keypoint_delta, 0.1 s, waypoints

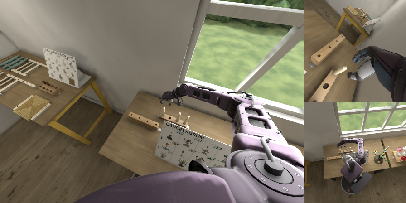R 93 623 417, 1 100 -1, -91 1 41, 36, tips 13 15 104, 20 63 105, 5 63 105, -8 34 56, -18 33 50. Base. Camera 833, 0 82 57, 100 0 0

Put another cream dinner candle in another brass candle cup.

R494514497505501501496500504t500499500i499502500m499501500r500500500l500500500 B500500500
